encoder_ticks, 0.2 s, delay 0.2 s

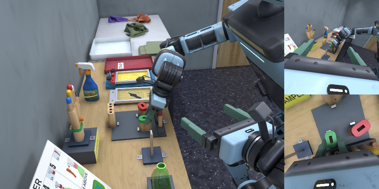R joints 100 20 -80 107 -136 97 86, 525 -45 57, 41 -4 -91, -10 -99 0, 33. L joints 37 40 35 125 -61 78 -40, 413 308 305, 40 -91 -8, -91 -40 -6, 110. Torso joints 291. Base. Camera 575 744 636, -4 -86 -51, -100 7 -5
3188,2274,1143,3269,505,3155,3031,33,2469,2501,2441,3473,1353,2936,1596,110,291,0,0,2048

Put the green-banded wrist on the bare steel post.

3234,2269,1181,3291,564,3182,2979,29,2470,2502,2441,3473,1353,2936,1596,110,291,0,0,2048
